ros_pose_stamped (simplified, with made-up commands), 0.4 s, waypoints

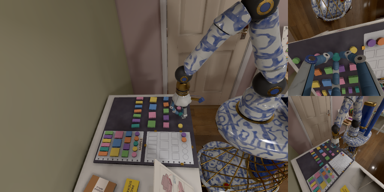R 403 -12 51, 0 -1 -100, 68 74 -1, 20, tips 0 -17 147, 16 9 147, -16 9 146. Base. Camera 473 565 715, 14 -72 -68, -99 -9 -11
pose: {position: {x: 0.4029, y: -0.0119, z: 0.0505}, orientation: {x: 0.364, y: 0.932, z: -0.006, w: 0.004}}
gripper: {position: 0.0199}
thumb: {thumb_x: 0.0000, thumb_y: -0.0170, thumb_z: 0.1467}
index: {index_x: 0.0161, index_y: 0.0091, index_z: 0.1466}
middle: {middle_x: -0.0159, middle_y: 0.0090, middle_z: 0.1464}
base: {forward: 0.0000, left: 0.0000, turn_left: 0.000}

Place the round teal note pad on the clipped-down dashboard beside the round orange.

pose: {position: {x: 0.3980, y: 0.0974, z: 0.0481}, orientation: {x: 0.446, y: 0.895, z: 0.000, w: 0.000}}
gripper: {position: 0.0048}
thumb: {thumb_x: 0.0000, thumb_y: -0.0151, thumb_z: 0.1460}
index: {index_x: 0.0135, index_y: 0.0074, index_z: 0.1455}
middle: {middle_x: -0.0133, middle_y: 0.0076, middle_z: 0.1460}
base: {forward: 0.0000, left: 0.0002, turn_left: 0.000}
